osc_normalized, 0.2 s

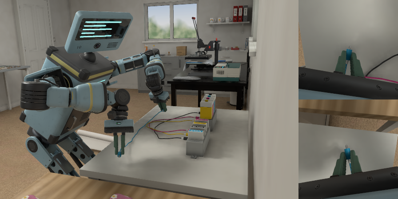R 483 -394 51, 15 -39 -91, -94 -35 0, 12. L 474 236 46, 15 40 -91, 94 -35 0, 12. Camera 929 -1283 493, -33 91 -24, 94 33 -3

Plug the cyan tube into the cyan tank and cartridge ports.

[0.191, 0.117, 0.086, -0.017, 0.003, 0.315, 1.00, 0.179, -0.028, 0.088, -0.001, 0.007, -0.317, 1.00]
